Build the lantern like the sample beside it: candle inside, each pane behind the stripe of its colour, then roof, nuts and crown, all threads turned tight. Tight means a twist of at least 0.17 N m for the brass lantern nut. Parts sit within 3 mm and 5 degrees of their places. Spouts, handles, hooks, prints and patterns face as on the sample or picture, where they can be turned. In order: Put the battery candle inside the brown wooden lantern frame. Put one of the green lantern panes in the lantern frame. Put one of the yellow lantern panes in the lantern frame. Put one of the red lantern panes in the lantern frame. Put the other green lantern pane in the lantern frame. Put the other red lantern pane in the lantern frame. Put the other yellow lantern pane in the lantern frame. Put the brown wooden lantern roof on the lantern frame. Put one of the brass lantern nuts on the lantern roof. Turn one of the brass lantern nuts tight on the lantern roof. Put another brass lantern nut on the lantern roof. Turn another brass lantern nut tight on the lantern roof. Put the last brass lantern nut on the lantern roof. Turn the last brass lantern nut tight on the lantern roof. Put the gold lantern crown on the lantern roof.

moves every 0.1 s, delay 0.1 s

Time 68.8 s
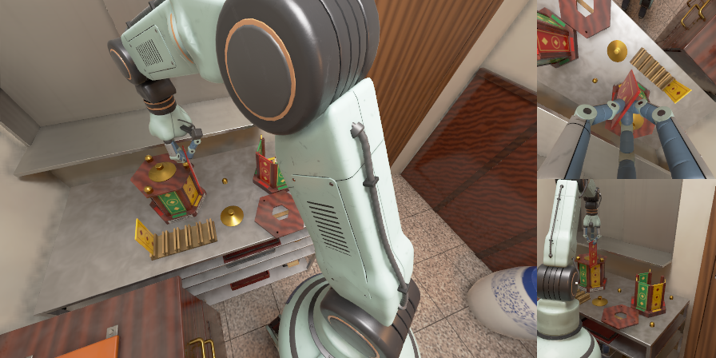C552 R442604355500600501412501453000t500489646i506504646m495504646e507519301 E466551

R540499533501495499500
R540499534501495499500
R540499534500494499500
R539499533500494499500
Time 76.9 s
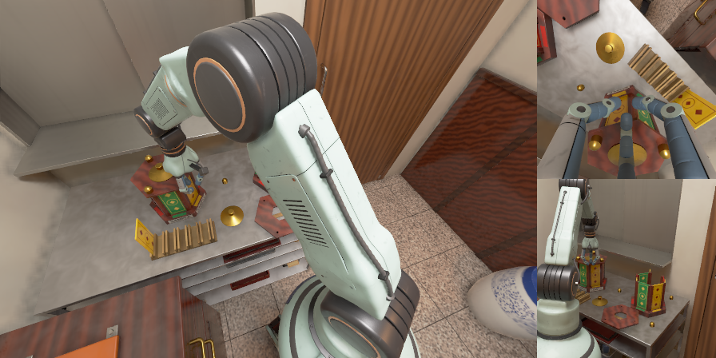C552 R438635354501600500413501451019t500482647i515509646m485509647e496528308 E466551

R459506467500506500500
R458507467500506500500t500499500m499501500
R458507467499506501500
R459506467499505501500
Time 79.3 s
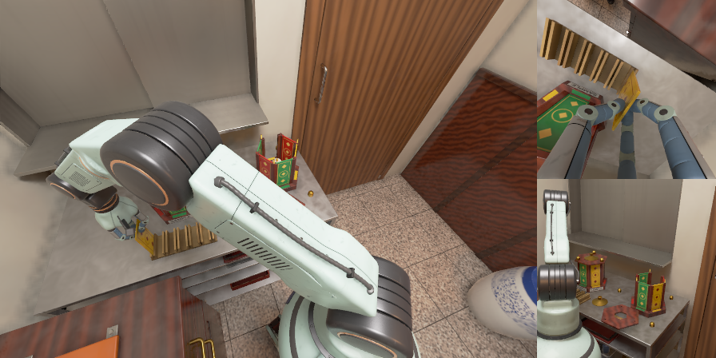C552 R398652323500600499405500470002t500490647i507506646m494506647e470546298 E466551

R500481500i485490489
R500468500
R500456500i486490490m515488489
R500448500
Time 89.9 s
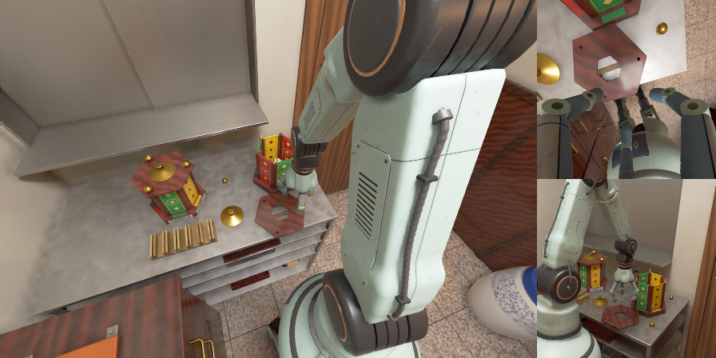C552 R524650350500600500586500449074t500455647i539523647m461522646e531513303 E466551

R503541489500511500500t500496500i504502500m497502500
R502541494500506500500
R501540497500502500500t500497500m498502500
R501531499
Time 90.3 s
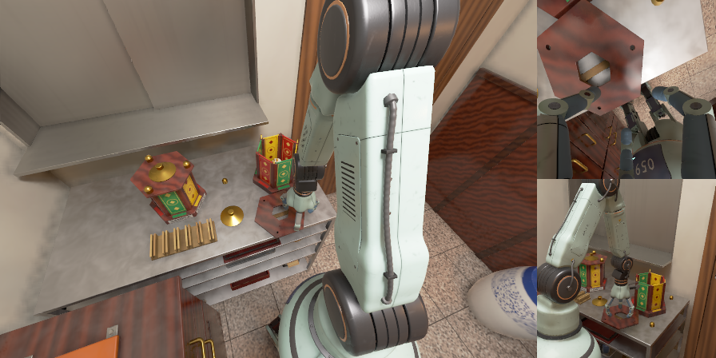C552 R525668345500600500577500437082t500451647i543525647m458524646e528521317 E466551

R500520500t500499500
R500511500
hold
hold
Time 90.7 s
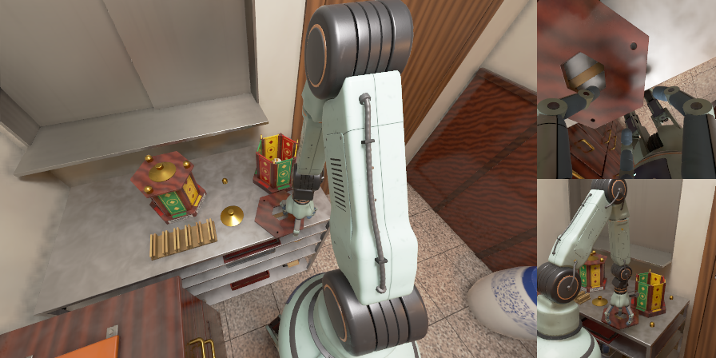C552 R525676345500600500577500437084t500449647i543525647m457525646e526528327 E466551

hold
R501507501
R501514502500501500500t500506500i495497500m505497500
R501516502t500512500i490494500m510494500
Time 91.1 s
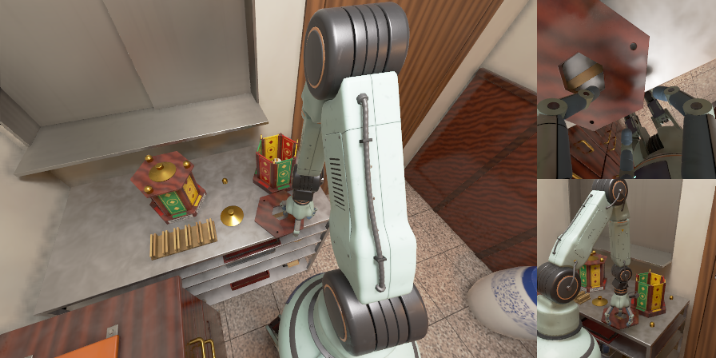C552 R526678346500600500577500437084t500450647i543525647m457525646e526529328 E466551

R500513501501500501500t500512500i490494500m510494500
R500508500t500502500i497498500m503498500
Rt500505499i494496499m505496499
Rt500509498i491493498m508493498
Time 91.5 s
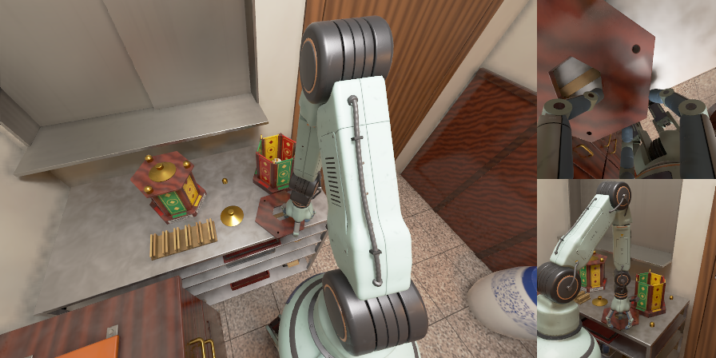C552 R526683346500600500577500436070t500456647i536522647m464522646e526534333 E466551

R500501500t500511498i490492498m509493498
R500501500500500500500t500511498i490492498m510492498
Rt500512497i489491497m511491497
Rt500513497i488490496m512491497
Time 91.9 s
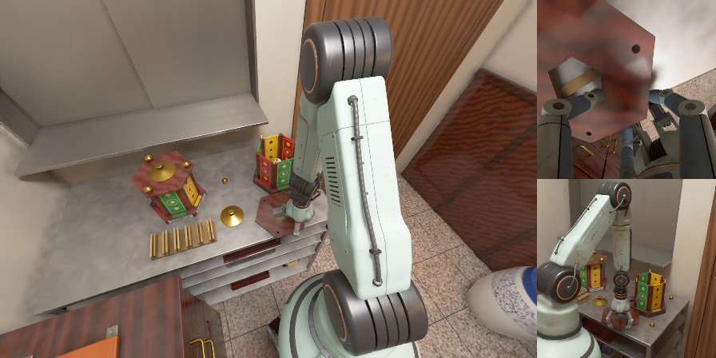C552 R526683346500600500577500436067t500457647i535521646m465521646e526534333 E466551

Rt500514497i487489496m513490497
hold
Rt500516497i485488496m514488496
R500499500t500517496i484487495m515488495
R500493500t500518496i483486495m516487495
R500485500t500519495i483486494m517486494
R499472500t500520495i482485493m518486494
R500459500t500521495i481484493m519485494
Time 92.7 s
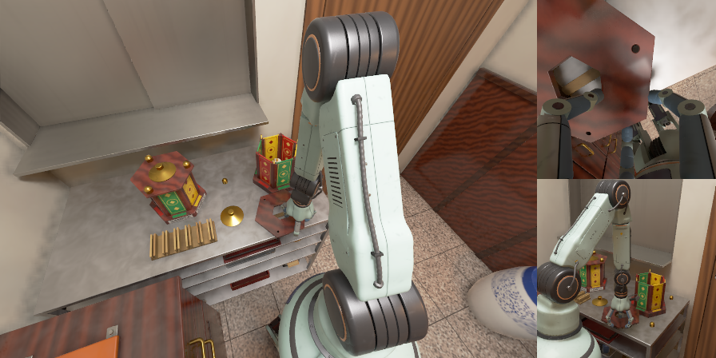C552 R526680346500600501577501436067t500457647i534521646m466521646e526531330 E466551

R501450500t500522494i480483492m520484493
R501447499
R500446499t500524494i478482492m522483492
R500447500t500525493i477481491m522482491
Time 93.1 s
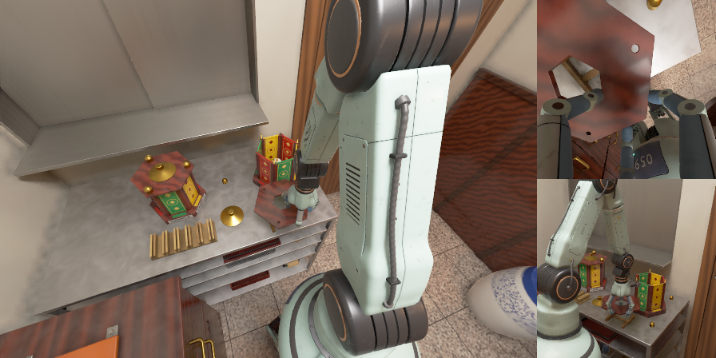C552 R526660346500600501577500436066t500457647i534521646m466521646e530517311 E466551

R500447501t500526493i476481490m523481491
R500446503t500527492i476480489m524481490
R499450510t500528492i475479489m525480489
R498455521i474479488m526479488
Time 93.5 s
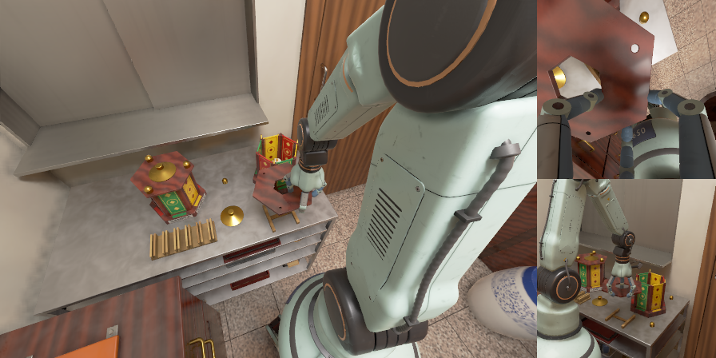C552 R526636346500600501577500436066t500457647i534520646m466520646e534508288 E466551

R497469535t500529491i473478487m527479488
R497485547
R497501553t500530490i472477486m527478487
R497510552
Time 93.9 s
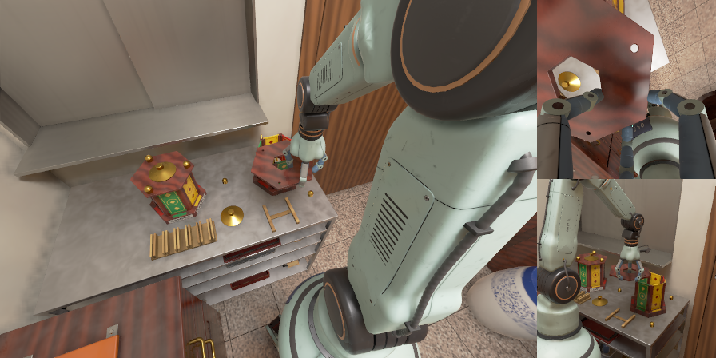C552 R525622357500600500577500436065t500456647i534520646m467520646e534509290 E466551

R496515551501501500500
R496516551
R497514548i473477487
R498513543
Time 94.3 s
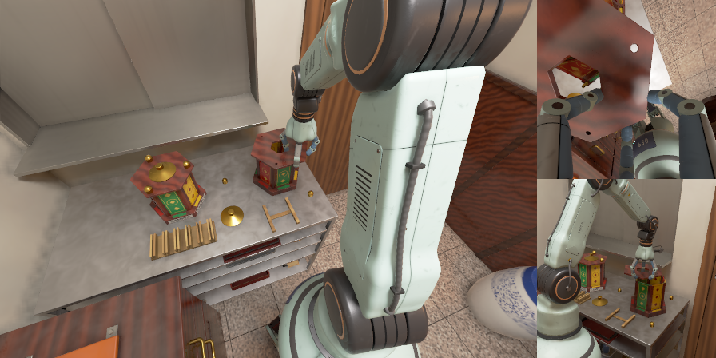C552 R523627382500600499576499436065t500456647i534520646m467520646e532517311 E466551

R499515528
R499516513
R499511504m526478488
hold
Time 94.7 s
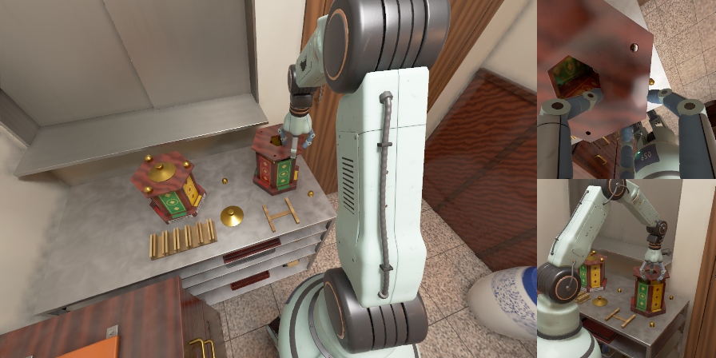C552 R522634395500600500576499436065t500456647i534519646m467520646e531524322 E466551

hold
hold
R500501500501500501500
R500503500501501502500i474477488m525478488
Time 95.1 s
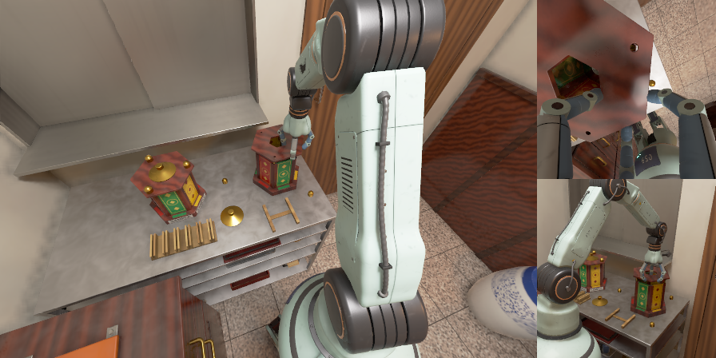C552 R522635396500600500577500436065t500456647i534519646m467520646e531525323 E466551

R499504500501501502500
R499504500501501502500
R499505500
R500505500
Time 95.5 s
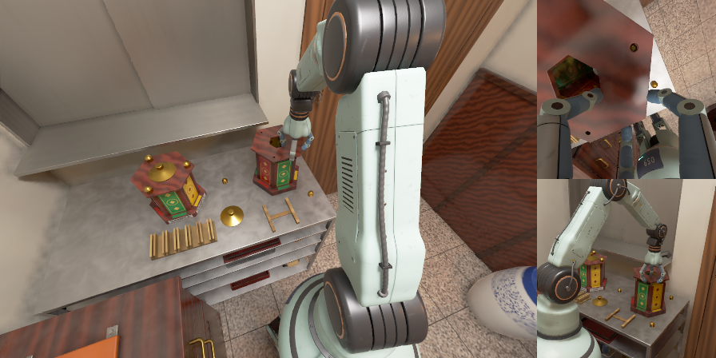C552 R522637396498600501576502435065t500456647i534519646m467519646e531525323 E466551

R500505500
R500504500m524478488
R500504500
R500505500
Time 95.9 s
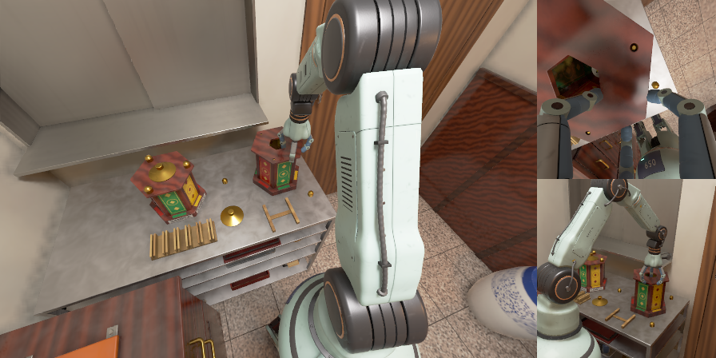C552 R522639396498600501575503434065t500456647i534519646m466519646e531525324 E466551

R500505500
R500505500
R500504500
R500505500i476477488
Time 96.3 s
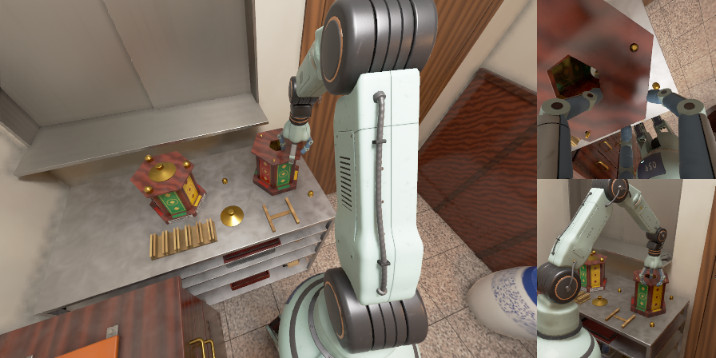C552 R522641396498600502576503435065t500455647i534519646m466519646e531526325 E466551

R500504500m523478489
R500500500
hold
R500500500
hold
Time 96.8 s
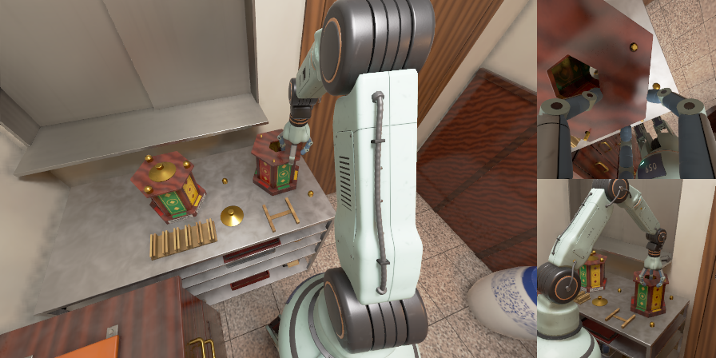C552 R522642396498600502576503435066t500455647i534519646m466519646e531527326 E466551

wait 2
Rt500529492i476483491m523483491
Rt500513498i490490497m510491497
Rt500499500i501500500m499500500
Rt500497500i502501500m498501500
Rt500496500i503502500m496502500
Rt500495500i507504500m493504500
Ri507504501m493504501
Rt500501500i504503501m496503501
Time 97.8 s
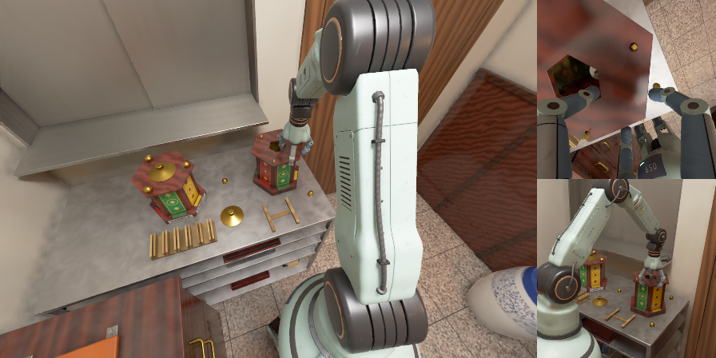C552 R522642396498600502576503435079t500449647i540522646m460522646e531527326 E466551

hold
Ri500501500
hold
R501493499500498500500
R502484498500495500500t500502500i498499500m502499500
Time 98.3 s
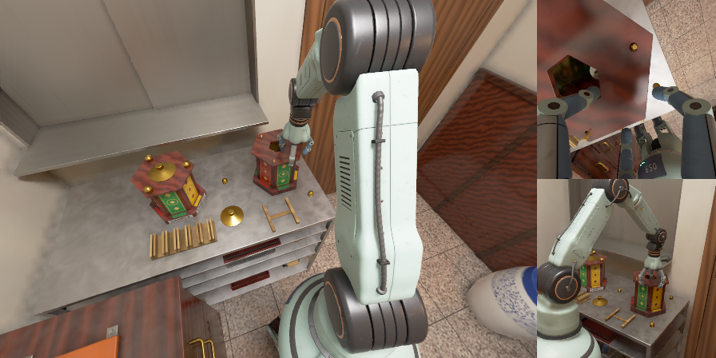C552 R522642396497600502576503435082t500450647i542524647m458524647e531527326 E466551

R507484495500485500500t500504500i495497500m505497500
R513490491500472500500t500501500i499499500m501499500
R517496488500464500500t500505499i494496499m506496499
R518498488501461501500t500501500i499499500m501499500
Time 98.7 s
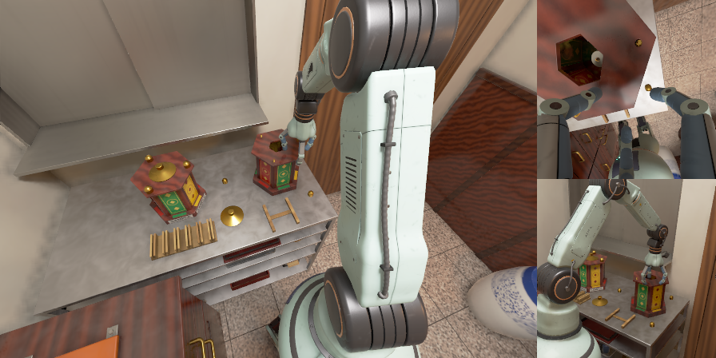C552 R526636393497600501592503461076t500453647i540523647m460523647e532523322 E466551

R518502488501460501500t500505499i493496499m507496499
R518506489501460500500t500501500i499500500m501500500
R518512489501459500500t500505500i494497499m506497499
R517518490501459500500t500500501i499500501m500500501
